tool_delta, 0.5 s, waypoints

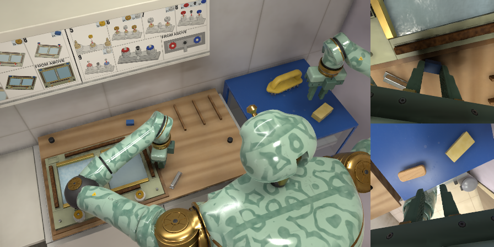R 452 878 764, 0 100 0, 99 0 11, 28. L -71 1052 608, 0 100 0, 11 0 99, 29. Base. Camera 1938, 1 81 59, 100 -1 0

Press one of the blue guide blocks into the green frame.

R500500500 L519515448498502521472 B500500500
